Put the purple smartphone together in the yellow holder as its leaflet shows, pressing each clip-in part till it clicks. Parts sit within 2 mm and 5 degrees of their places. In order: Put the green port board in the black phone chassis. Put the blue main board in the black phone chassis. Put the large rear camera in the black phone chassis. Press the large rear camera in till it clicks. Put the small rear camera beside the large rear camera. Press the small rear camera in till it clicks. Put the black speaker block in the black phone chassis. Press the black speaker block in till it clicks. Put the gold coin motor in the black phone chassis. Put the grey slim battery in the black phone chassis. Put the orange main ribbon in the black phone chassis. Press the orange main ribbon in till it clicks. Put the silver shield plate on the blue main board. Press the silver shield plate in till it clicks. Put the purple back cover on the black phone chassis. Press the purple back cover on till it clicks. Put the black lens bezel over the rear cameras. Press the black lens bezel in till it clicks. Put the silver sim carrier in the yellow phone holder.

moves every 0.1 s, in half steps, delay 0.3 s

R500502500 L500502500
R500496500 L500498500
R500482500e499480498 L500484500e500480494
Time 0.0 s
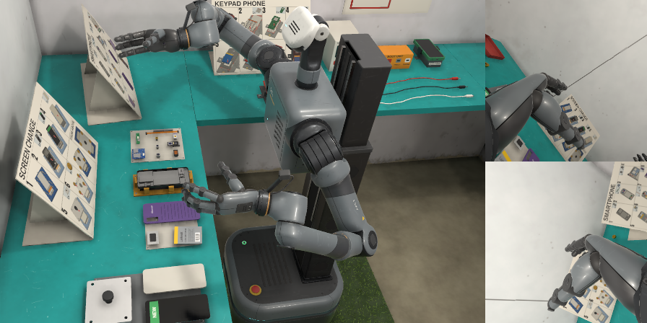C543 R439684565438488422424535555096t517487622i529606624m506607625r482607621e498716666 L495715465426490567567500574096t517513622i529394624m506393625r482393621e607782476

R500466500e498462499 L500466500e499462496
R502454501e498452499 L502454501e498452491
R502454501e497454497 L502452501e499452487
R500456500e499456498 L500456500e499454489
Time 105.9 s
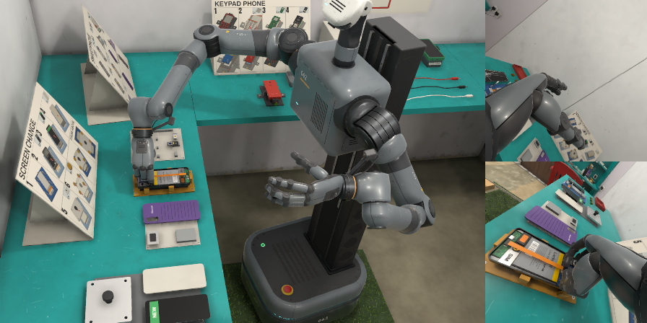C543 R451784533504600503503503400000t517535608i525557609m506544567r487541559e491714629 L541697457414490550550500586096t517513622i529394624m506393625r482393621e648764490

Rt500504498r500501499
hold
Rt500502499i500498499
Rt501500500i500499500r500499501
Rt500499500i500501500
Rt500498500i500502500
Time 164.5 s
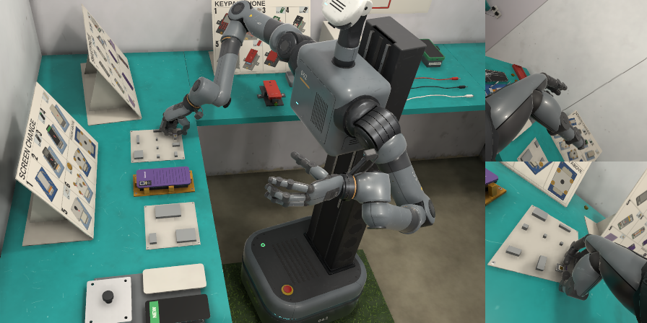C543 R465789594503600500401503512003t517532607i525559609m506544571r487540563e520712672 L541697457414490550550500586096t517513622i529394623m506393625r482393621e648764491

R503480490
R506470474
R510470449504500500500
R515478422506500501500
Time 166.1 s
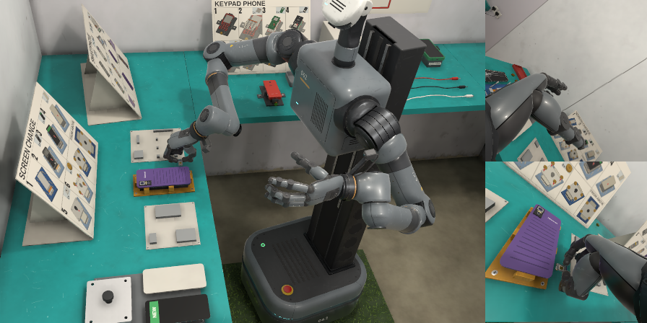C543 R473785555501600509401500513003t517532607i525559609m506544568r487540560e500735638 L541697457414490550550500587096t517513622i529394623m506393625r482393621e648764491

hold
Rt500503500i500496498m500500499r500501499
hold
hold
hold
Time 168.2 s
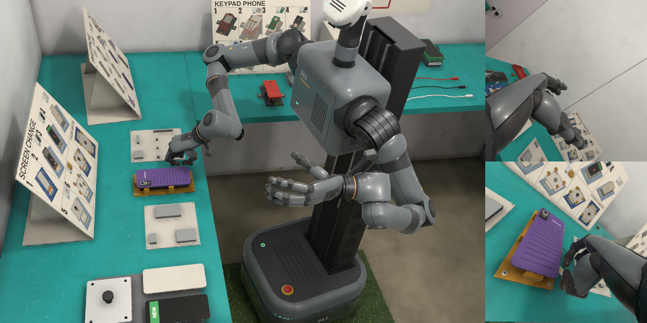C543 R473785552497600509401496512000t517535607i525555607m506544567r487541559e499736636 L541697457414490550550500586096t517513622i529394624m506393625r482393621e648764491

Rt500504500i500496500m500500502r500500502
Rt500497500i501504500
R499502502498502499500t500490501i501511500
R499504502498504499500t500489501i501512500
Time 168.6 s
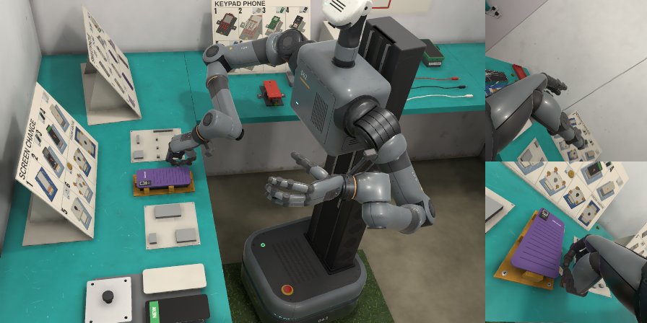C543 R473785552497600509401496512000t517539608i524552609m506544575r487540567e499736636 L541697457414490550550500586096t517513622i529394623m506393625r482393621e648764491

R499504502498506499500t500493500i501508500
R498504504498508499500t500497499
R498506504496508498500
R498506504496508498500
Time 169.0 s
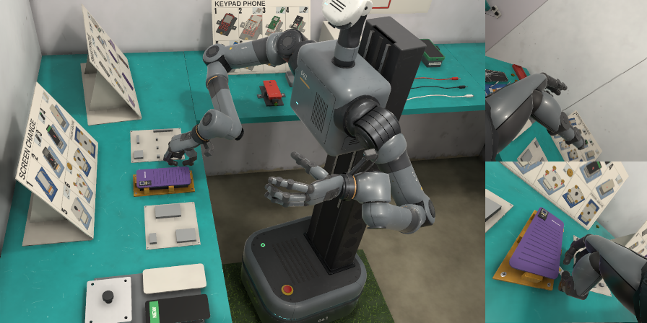C543 R473785552498600508401497514006t517530609i525562609m506544575r487540567e500737636 L541697457414490550550500586096t517513622i529394623m506393625r482393621e648764491

R496504503496508498500
R496504503496508498500
R498506504496508498500
R498506504498506499500
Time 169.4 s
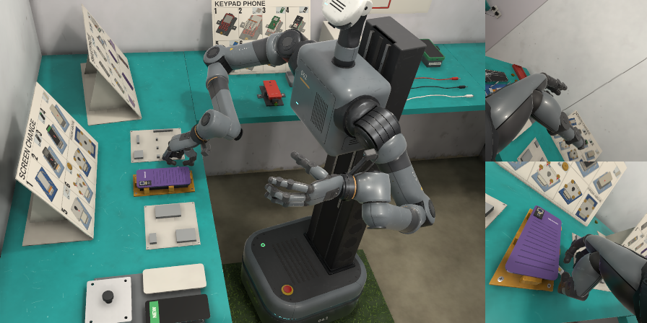C543 R473786553499600506402498520008t517529607i526564609m506544575r487540567e500738636 L541697457414490550550500586096t517513622i529394623m506393625r482393621e648764491

R498506504498506499500
R498508504496508498500
R498510504496508498500
R498510504496508498500
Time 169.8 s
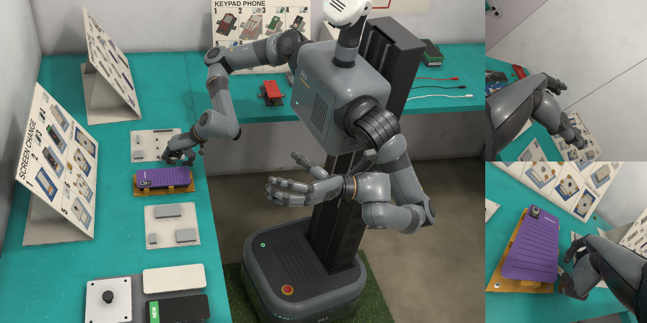C543 R472787553501600504403500525008t517529607i526564609m506544575r487540567e501738636 L541697457414490550550500586096t517513622i529394624m506393625r482393621e648764491

R496510503496508498500
R496510503496508498500
R498510504498506499500e497496501
R499508502498504499500
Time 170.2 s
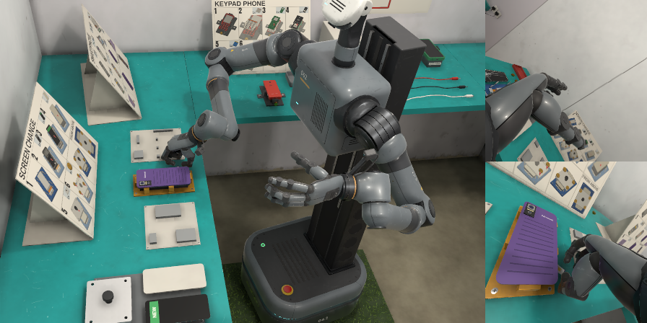C543 R472788554502600501405502531008t517529607i526564609m506544575r487540567e502740637 L541697457414490550550500586096t517513622i529394624m506393625r482393621e648764491

R499504502
hold
hold
hold
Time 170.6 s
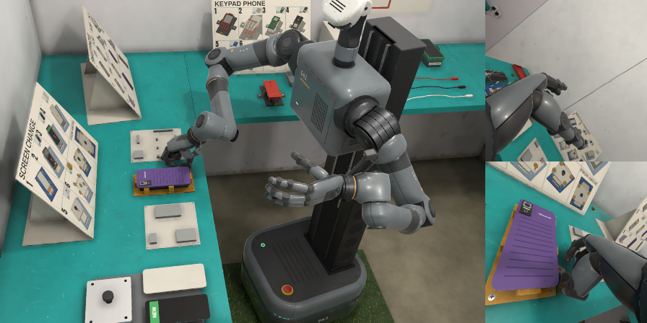C543 R471790555503600499406504535008t517529607i526564609m506544575r487540567e502740637 L541697457414490550550500586096t517513622i529394624m506393625r482393621e648764490

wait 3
R500510500
R500516500
R501518498
R501514498
R500508500
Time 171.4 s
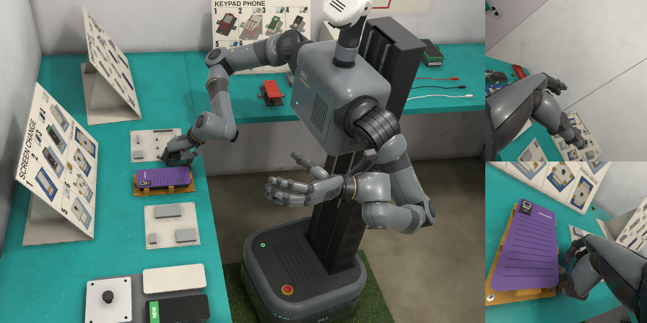C543 R471791555503600499406503535008t517529607i526564609m506544575r487540567e502740637 L541697457414490550550500586096t517513622i529394624m506393625r482393621e648764490

hold
hold
Rt500503500i500498500
Rt500505500i500496500
hold
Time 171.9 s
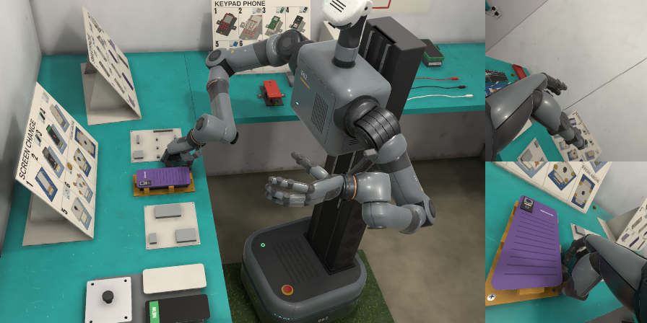C543 R471792554503600499406503535008t517529607i525564608m506544575r487540567e502741637 L541697457414490550550500586096t517513622i529394623m506393625r482393621e648764490

Ri500496501
Ri500496501
Rt500501500i500496501
Rt500499500i500499500
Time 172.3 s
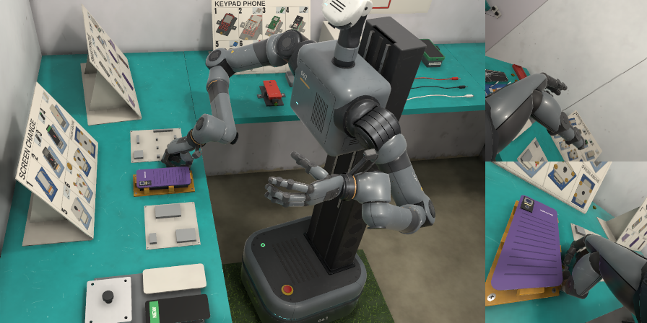C543 R471792554503600499406503535002t517533607i525560608m506544575r487540567e502741637 L541697457414490550550500586096t517513622i529394623m506393625r482393621e648764490

Rt501502498i500498498m500500497r500500497
hold
Rt501504499i500497499m500500497r500500497
Rt500504499m500500497r500500497
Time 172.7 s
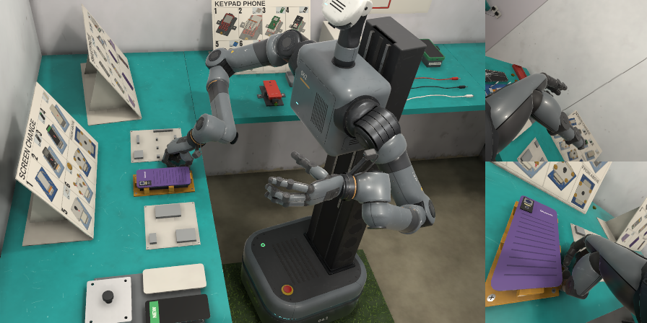C543 R471792554503600499406503535001t517533608i525558609m506544575r487540567e502741637 L541697457414490550550500586096t517513622i529394624m506393625r482393621e648764490

Rm500500497r500500497
Rm500500497r500500497
hold
R500498500i500496499m500500497r500501497
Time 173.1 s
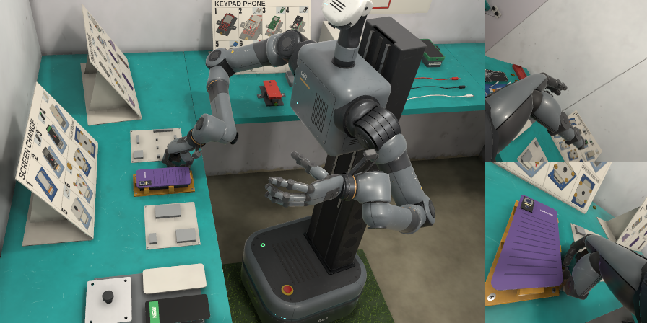C543 R471792554503600499406503535001t517533607i525558608m506544571r487540563e502741637 L541697457414490550550500586096t517513622i529394623m506393625r482393621e648764490

R499490502
R498476508500496500500
R496466516500490500500m500501498r500501499
R492474534498480499500
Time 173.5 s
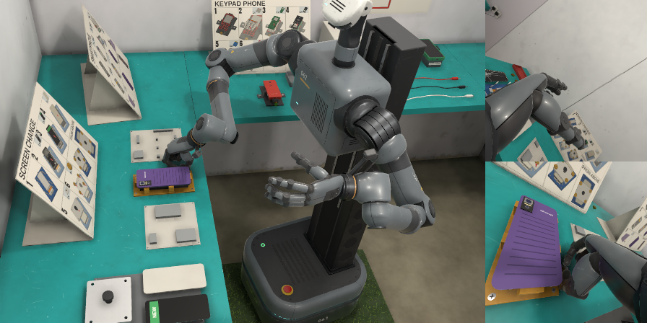C543 R471792554503600499406504535001t517533607i525558609m506544568r487541559e502741637 L541697457414490550550500586096t517513622i529394623m506393625r482393621e648764490

R487486547498470499500
R487498552498468499500
R489502548499472497500e524450564
R492506538501478498500e519456547
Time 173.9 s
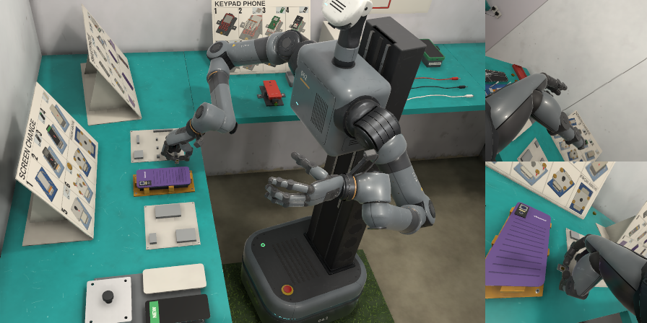C543 R470786560504600499403504524001t517533607i525558609m506545565r487542558e503737643 L541697457414490550550500586096t517513622i529394623m506393625r482393621e648764490

R493508528500482500500
R495512518498488499500
R497512510
R498510504
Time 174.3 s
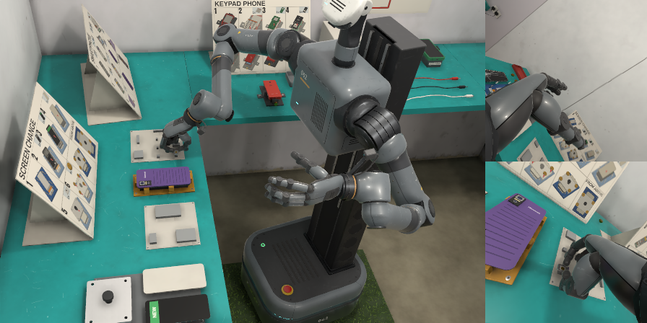C543 R468786569505600499400505504001t517533607i525558609m506545565r487542558e508727657 L541697457414490550550500586096t517513622i529394624m506393625r482393621e648764491

hold
hold
hold
hold
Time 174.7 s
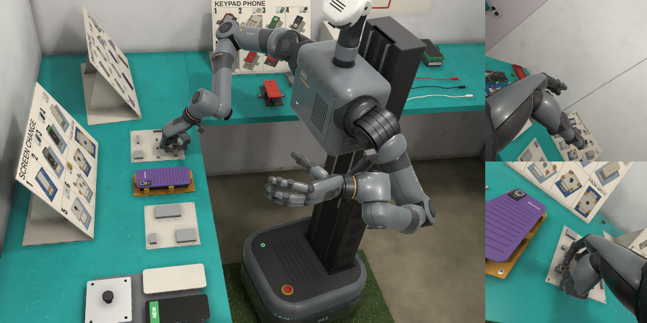C543 R467788571505600499400505501001t517533607i525558609m506545565r487542558e510725660 L541697457414490550550500586096t517513622i529394623m506393625r482393621e648764491

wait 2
R500502500499500502500
R500504500500500504500
R502506501500500504500
R503508499499500506500
R503508499
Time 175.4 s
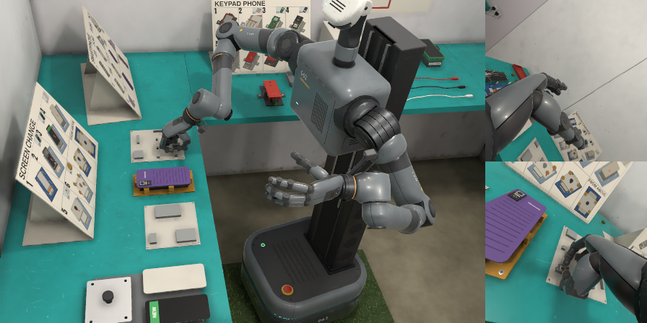C543 R467788571504600499400504501001t517533607i525558609m506545565r487542558e510726660 L541697457414490550550500586096t517513622i529394624m506393625r482393621e648764491

R500508500
R500506500499500502500
R500504500
hold
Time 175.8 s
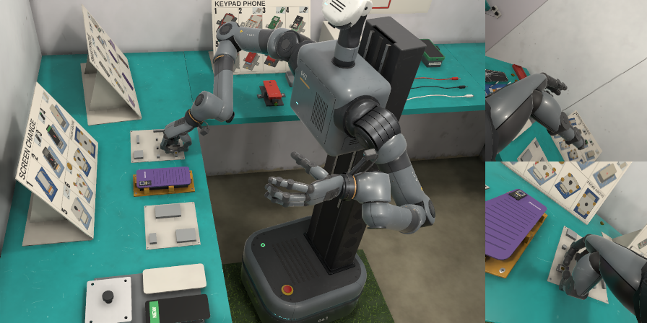C543 R467789571501600498400501501001t517533607i525558609m506545565r487542558e511727660 L541697457414490550550500586096t517513622i529394623m506393625r482393621e648764491

hold
Rt501502500i500498499
Rt500501500i500499500
Rt500499500i500501500
Rt500498500i500502500
Rt500497500i500503500
Rt500497500i500505500m500499504r500499503
Rm500500506r500499505
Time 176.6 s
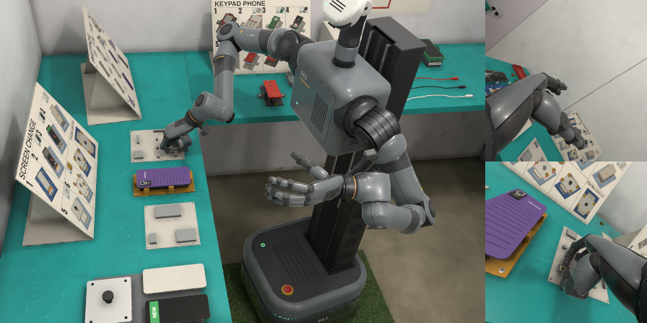C543 R467789571500600498400500501001t517533608i525558609m506545565r487542558e511727660 L541697457414490550550500586096t517513622i529394624m506393625r482393621e648764491

Rm500500506r500499505
Rm500500505r500499505
Rm500499504r500499504
hold
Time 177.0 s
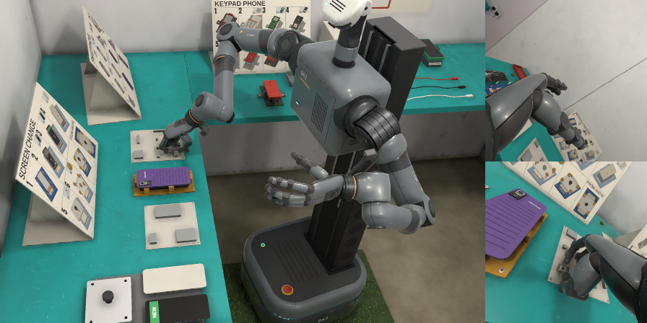C543 R467789571500600498400500501007t517530608i525563609m506544569r487541561e511727660 L541697457414490550550500586096t517513622i529394624m506393625r482393621e648764491

Rm500500502r500500502
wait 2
R500502500500502500500
hold
R500502500501502498500
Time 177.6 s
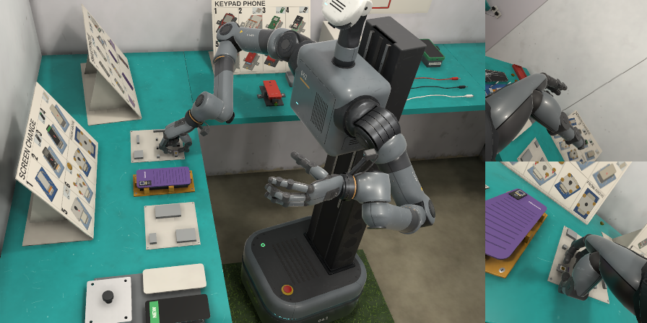C543 R467789571500600498400500501007t517530608i525563609m506544575r487540567e511727660 L541697457414490550550500586096t517513622i529394624m506393625r482393621e648764491

R499502502501504498500
R499502502500504500500
R499504502500504500500
R502504501503504499500
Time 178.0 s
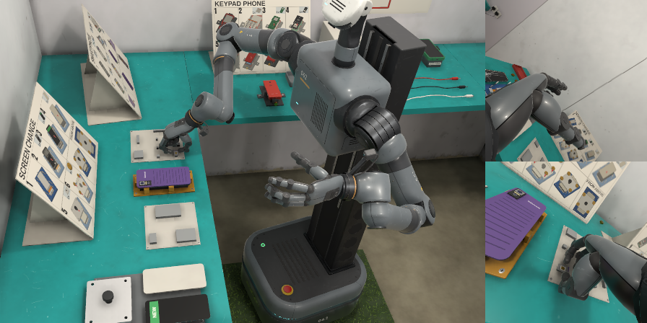C543 R467789571501600498400501502007t517530608i525563609m506544575r487540567e511727660 L541697457414490550550500586096t517513622i529394624m506393625r482393621e648764491

R502502501503504499500
R500502500501504498500
R499502502501504498500
R499502502500504500500
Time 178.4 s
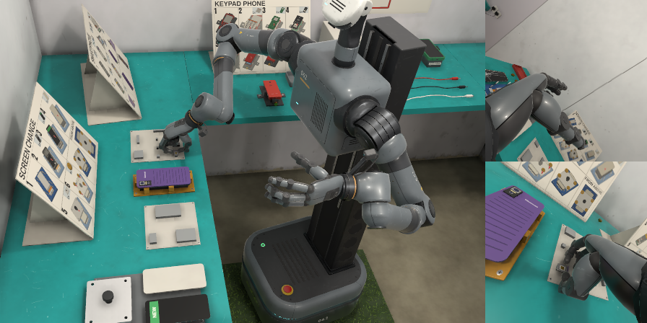C543 R467789571501600499400501506007t517530608i525563609m506544575r487540567e510728659 L541697457414490550550500586096t517513622i529394623m506393625r482393621e648764491

R500502500500504500500
R502504501
R499502502500502500500
R499502502
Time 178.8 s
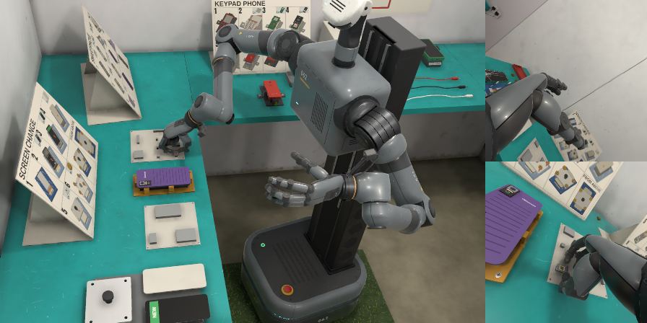C543 R467789572502600499400502509007t517530608i525563609m506544575r487540567e510728658 L541697457414490550550500586096t517513622i529394624m506393625r482393621e648764491

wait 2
Rt500505500i499495500
hold
Ri499495500
Rt500502500i499494500
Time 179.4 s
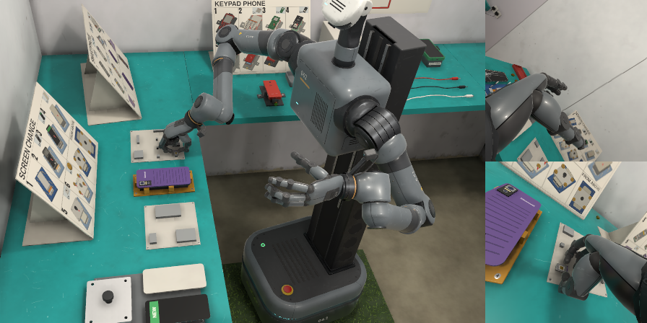C543 R467790572502600499401502510007t517530608i525563609m506544575r487540567e510729658 L541697457414490550550500586096t517513622i529394623m506393625r482393621e648764491

Rt500498499i500499499
Rt501500499i500497498m500500499r500500499
Rt501503498m500500497r500500497
Ri500497499
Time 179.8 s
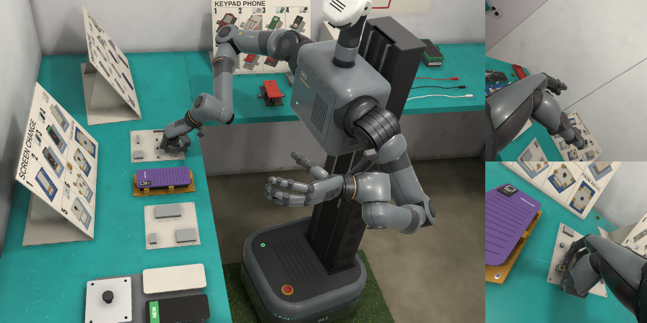C543 R467789572502600499401502510001t517534608i525558610m506544575r487540567e510729658 L541697457414490550550500586096t517513622i529394623m506393625r482393621e648764491

Rm500500497r500500497
Rm500500497r500500497
Rt501502499i500498499m500500497r500500497
Rm500500497r500501498
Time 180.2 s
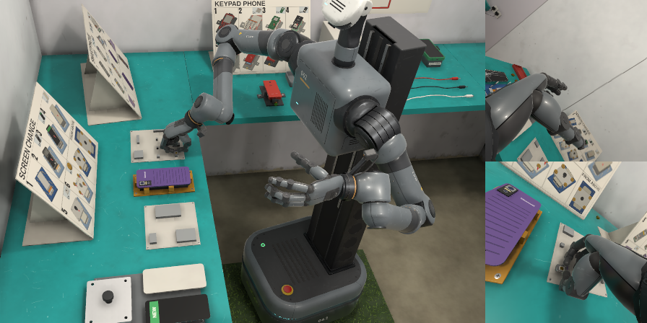C543 R467789572502600499401502510001t517533607i525557608m506544572r487540564e510729658 L541697457414490550550500586096t517513622i529394623m506393625r482393621e648764491

hold
R500500500t500502500
R500492500
R503480490500502500500
